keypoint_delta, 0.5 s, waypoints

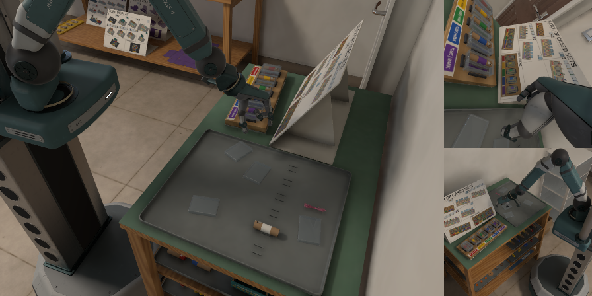R 102 599 746, 15 95 -27, 91 -3 40, 41, tips 15 8 124, 15 85 126, 6 43 74. Base. Camera 694, 0 68 73, 100 0 0

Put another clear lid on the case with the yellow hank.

R564514279453507551472510490t500500500i500500500m500500500
